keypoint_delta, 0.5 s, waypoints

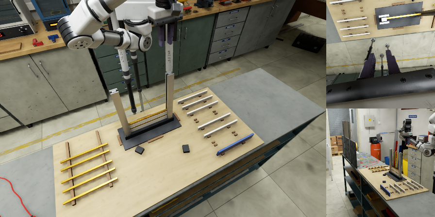R 5 290 583, 0 100 0, -84 0 -54, 26. Base. Camera 695, -1 75 66, 100 2 0

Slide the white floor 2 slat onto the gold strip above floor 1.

R576526542480499518521499483
